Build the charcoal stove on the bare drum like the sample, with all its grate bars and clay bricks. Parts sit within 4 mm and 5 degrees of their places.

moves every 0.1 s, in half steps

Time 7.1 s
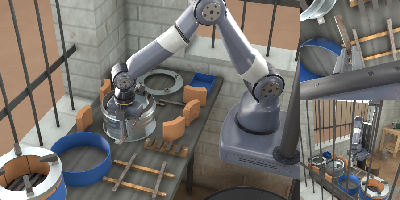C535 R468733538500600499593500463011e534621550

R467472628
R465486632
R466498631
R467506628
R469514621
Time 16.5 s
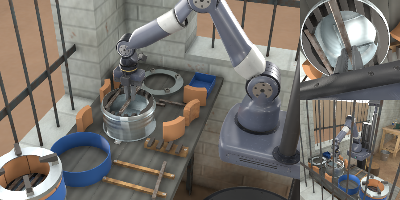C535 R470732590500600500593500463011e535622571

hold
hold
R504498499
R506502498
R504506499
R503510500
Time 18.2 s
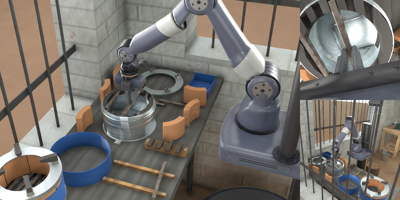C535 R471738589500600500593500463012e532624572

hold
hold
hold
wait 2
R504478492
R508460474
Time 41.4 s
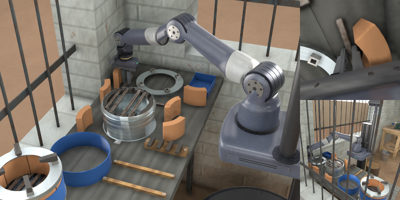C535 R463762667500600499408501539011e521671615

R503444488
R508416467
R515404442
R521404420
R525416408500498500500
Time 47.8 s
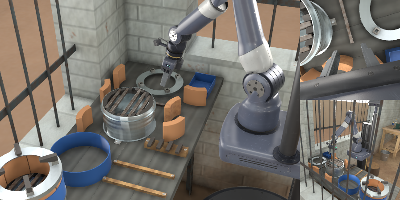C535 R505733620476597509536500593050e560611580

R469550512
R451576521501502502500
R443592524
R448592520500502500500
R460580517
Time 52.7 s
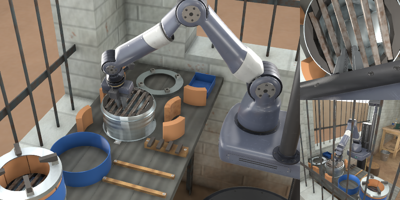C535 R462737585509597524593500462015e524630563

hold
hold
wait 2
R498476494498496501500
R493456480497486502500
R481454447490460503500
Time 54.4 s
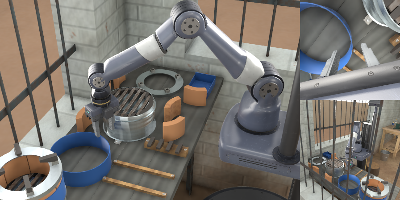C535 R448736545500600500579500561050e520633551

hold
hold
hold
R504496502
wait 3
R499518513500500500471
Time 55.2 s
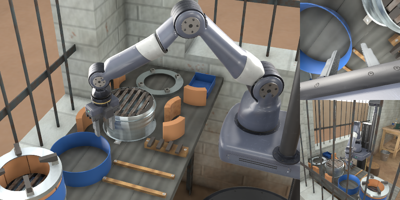C535 R449736545500600500579500561050e520633551

R495540524
R494550522
R496552515
R499548508
R502540503
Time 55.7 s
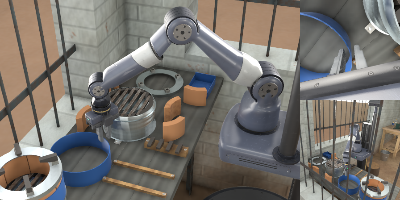C535 R447749550500600500579500561021e514640553

R503532500
R503528500
R501514502
hold
R503498500
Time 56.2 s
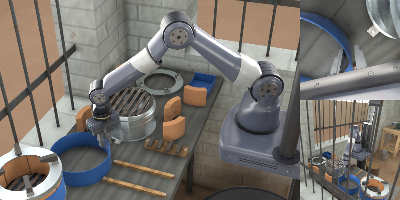C535 R447755550500600500579500561021e512643553

R503498500500500500478
hold
hold
hold
hold
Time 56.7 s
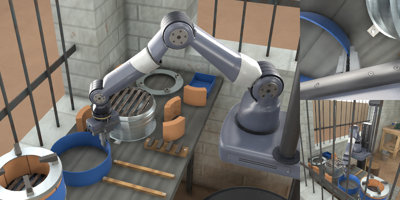C535 R447755550500600500579500561003e512643553

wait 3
R504474502
R505444504500504500500
R509410506498512501500
R520388510498524501500
R534382520498542501500
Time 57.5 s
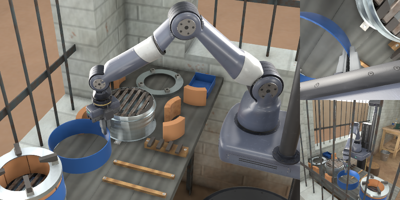C535 R449738551501600500585499553003e520634554

R546388526500556503500
R558404532500568503500
R565422535498576501500
R566446536498578501500
R567466535501578502500
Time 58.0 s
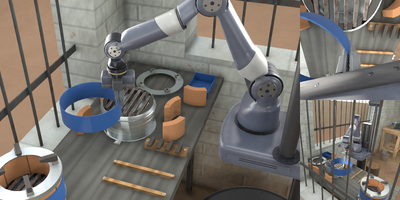C535 R465715560501600500600499490003e539617558

R567492535501578502500
R567512535500578503500
R561526533498572501500
R553532528500562500500
R537532520503542500500
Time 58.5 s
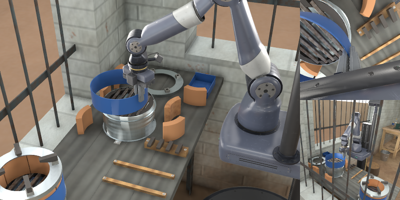C535 R481719568501600499570499428003e549612561

R521526512503522500500
R509514506501508502500
hold
hold
R500496500502500503500
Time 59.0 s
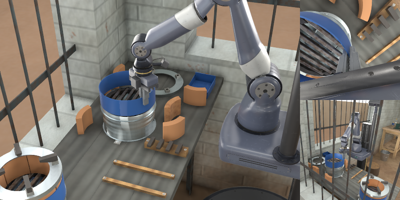C535 R484723570501600499562499421003e549612562

hold
hold
R501498502503500500500
hold
R501500502
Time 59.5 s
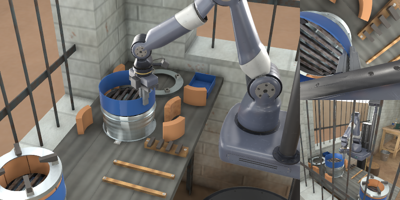C535 R484724570500600500562500421003e549612561

R504504502502500503500
R504506502
R504508502504500502500
R501510502
R501508502
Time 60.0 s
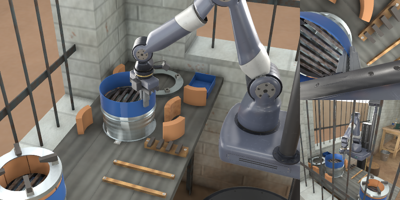C535 R484726570500600501562501421003e548613561

R501506502
R501508502
R501508502
R501508502
R503508500
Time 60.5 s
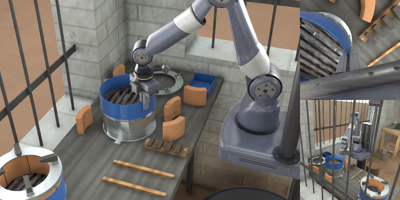C535 R484729570500600501562501421003e546614562

R503508500
R501506502
hold
hold
R501498502
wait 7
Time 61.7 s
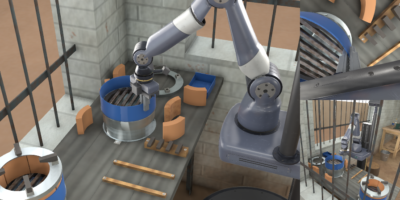C535 R484730570500600501562501421003e546614562

R501498502500500500512
hold
R503500500
hold
hold
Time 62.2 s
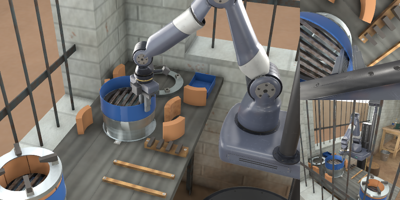C535 R485730570500600501562501421015e545614562

hold
R501478502
R504456505
R516444518500496500500
R533444538500492500500
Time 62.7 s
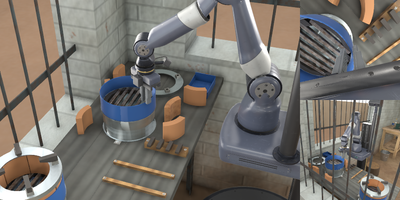C535 R487721573499600501563501423015e551611562

R557458565500486500500
R572476586500480500535
R578508591499478498500
R576538588499478498500
R558566567500482500500
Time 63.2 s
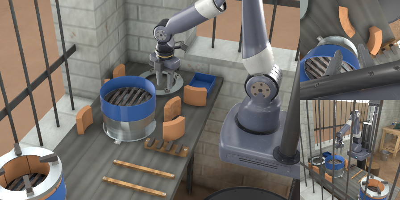C535 R505722595499600500576501435043e563608567

R539580543500488500500
R519570523
R507548510
R504522502
R502506499
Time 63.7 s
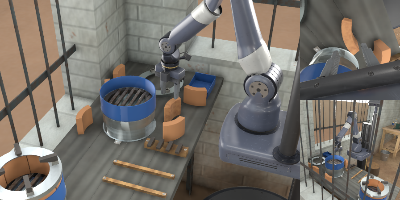C535 R509736599499600500579500438050e555611574

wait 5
R500500500
hold
hold
hold
R507520510502500499493
R512542521
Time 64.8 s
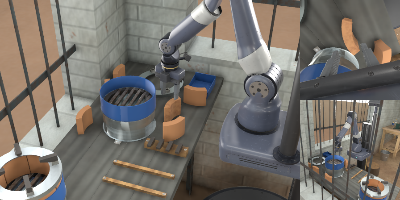C535 R509738600500600501579500438046e554612575

R510550517
R506548508
R503540500500500500500
R502532499
R502518499
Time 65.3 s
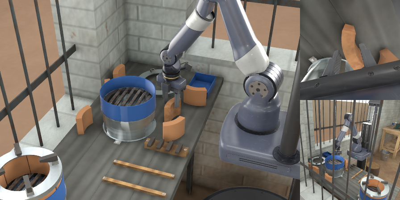C535 R510750602500600500579500438043e545618581

hold
hold
R501498502500500500460
R501498502500500500460
R501500502500500500460
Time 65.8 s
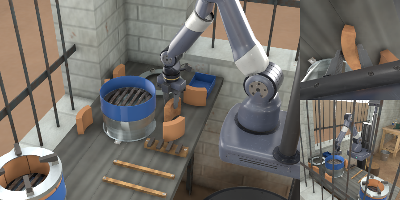C535 R511750602500600501579500438029e545618581

R500500500500500500466
hold
hold
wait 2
R500474500
R500444500
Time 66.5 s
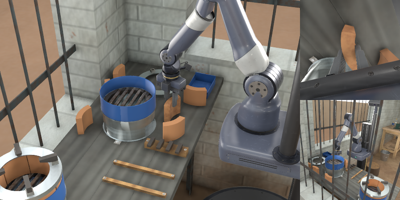C535 R510747602501600500579500438024e546617581

R503412500
R501388502
R501376502
R498376501
R484380502500502500500
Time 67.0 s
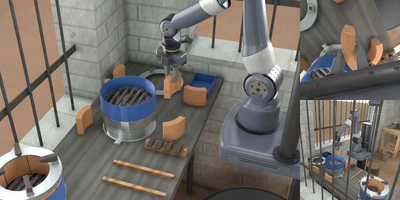C535 R510717602500600501578500438024e566607569

R465388506500504500500
R433414509500508500500
R403444513498512501500
R386478513498514501500
R382502514501514502500
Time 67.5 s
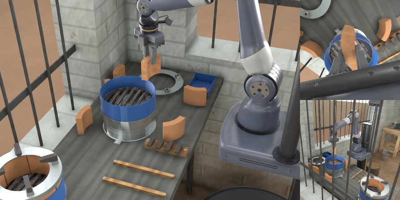C535 R487700605501600500572499431024e560609570

R382514514501514502500
R381516512500516503500
R391516513500514503500
R407514511500512503500
R433508509500508503500
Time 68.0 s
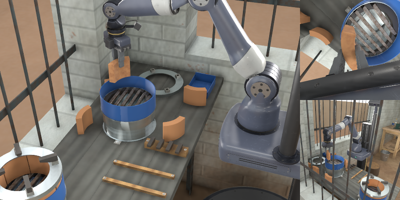C535 R458705608499600500563500422024e535623577

R457504506501506502500
R481500501
R496498501
hold
hold
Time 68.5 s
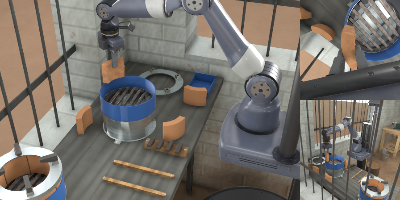C535 R454705609499600500561501421024e531627579

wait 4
R503496500
hold
hold
R505510496499498498500
R508526494
R506542495
R504548499
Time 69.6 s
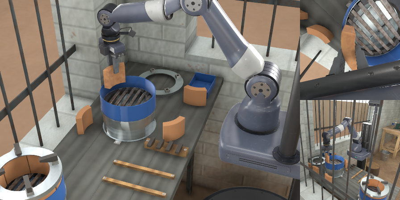C535 R455713608500600500562500422024e530627579

R503544500
R501534502
R501522502
R503512500
R503504500
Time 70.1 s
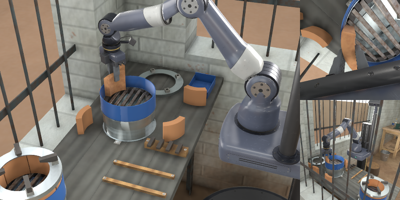C535 R455721608500600500562500421024e527630580

hold
hold
hold
R502498499500500500512
hold
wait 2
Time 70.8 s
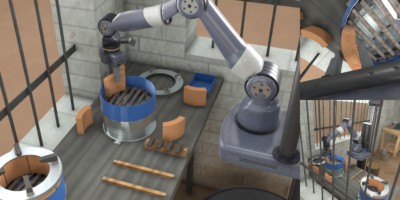C535 R455721608500600500562500421036e527630580

R503500500
hold
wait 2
R501474502
R499452508500494500500
R484450536500470500500
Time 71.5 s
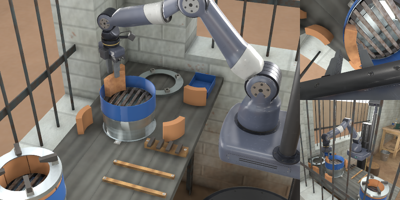C535 R454714610500600500565500424036e528629580

R466468569500446500500
R455510592498430501500
R456554593498426501514
R468584572500444500500
R480596547501464502500
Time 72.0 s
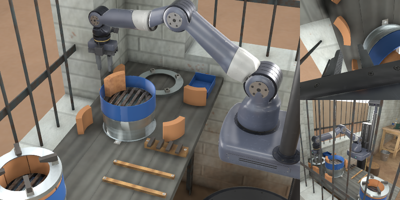C535 R443725631500600499596499471036e517648592

R491578521501482502500
R497552507501492502500
R500524500
hold
hold
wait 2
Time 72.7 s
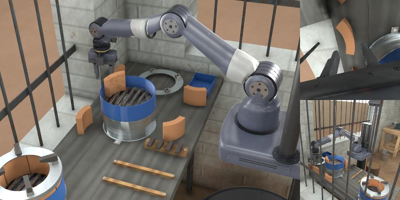C535 R442735633500600500597500477050e515655595

hold
R505520511502500499494
R508542521
R507552517
R505548506
R503542500
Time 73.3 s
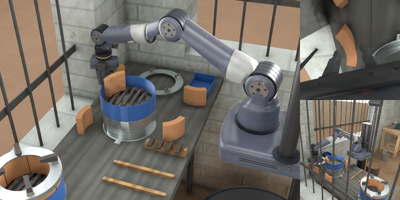C535 R443745636500600500597500477044e513660597

R501532502
R503516500
hold
hold
R502498499500500500460
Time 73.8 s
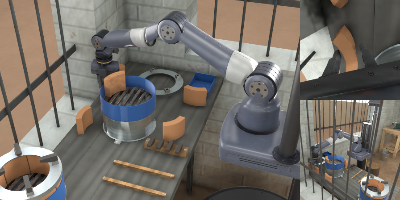C535 R443750636500600500597500477044e513662597

R502498499500500500460
R500498500500500500460
R500498500500500500466
hold
hold
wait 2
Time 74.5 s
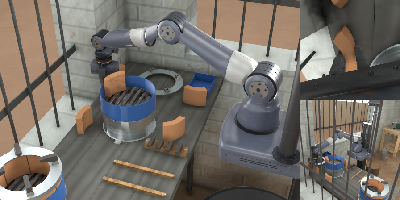C535 R443750636500600500597500477024e512662597

R503468500
R504434499500498500500
R514396502501490502500
R530376503500478500500
R558374505500458500500
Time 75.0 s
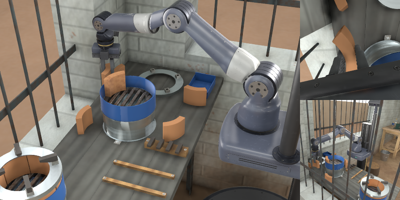C535 R448727637500600501599500490024e517651596

R581392503500438500500
R595410495500424500500
R595426481500414500500
R580434454499410498500
R562436428499412498500
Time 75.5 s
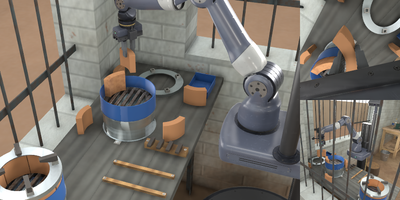C535 R471705630500600501579500561024e538625588

R543442412500416500500
R529452410500424500500
R519474427499444498500
R512494455499466498500
R506502481498484501500
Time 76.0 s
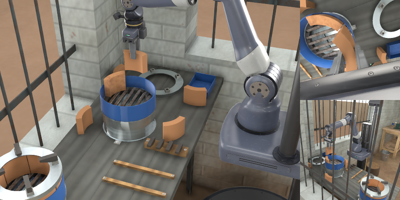C535 R477698612500600500538500593024e548615576

R503500493498494501500
hold
hold
hold
R503510498500502500500
R505526494
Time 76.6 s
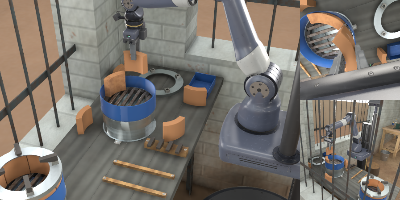C535 R477699612499600500537500593024e549615576

R506542495
R503552498
R503558500
R503554500
R501546502
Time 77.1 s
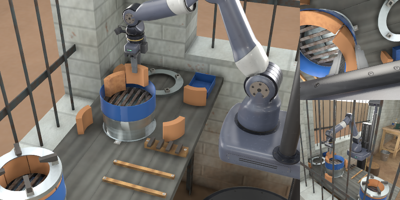C535 R477714611499600500537500593024e544617578

R500534503
R501522504
R502514503
hold
R502500499
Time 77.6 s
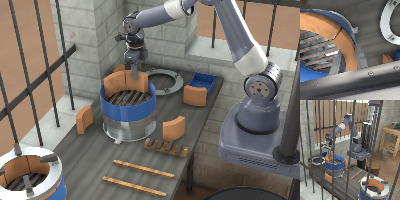C535 R477721612499600500537500593024e542619579

hold
hold
R502500499500500500512
hold
hold
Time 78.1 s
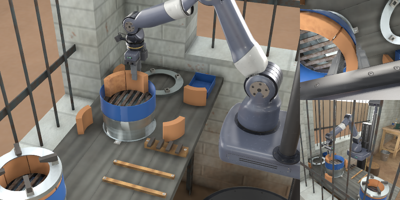C535 R476721612500600500537500593033e542619579

hold
hold
hold
R503474500
R510450503
R540444508
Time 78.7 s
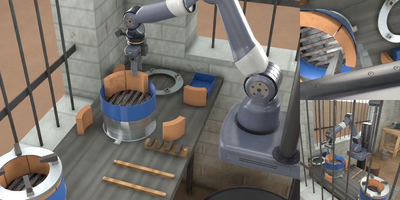C535 R478714612499600500537500593036e544618578

R577458514500498500500
R609482517
R624508521499496498514
R630528522499496498500
R628542521500496500500
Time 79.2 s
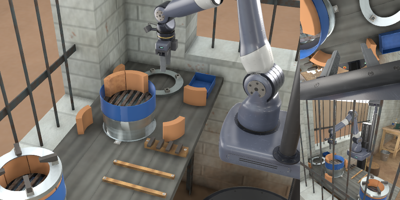C535 R509715617499600500535501594050e562609575

R623552520502496499500
R617560519500496497500
R606564517499496498500
R592564515
R564552510502498499500
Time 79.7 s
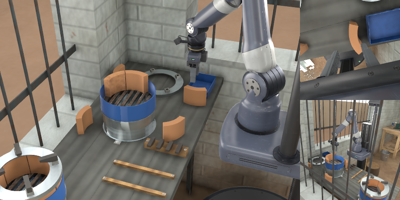C535 R537732622499600499532501595050e570608579

R534538505
R514520502
hold
hold
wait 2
R500500500
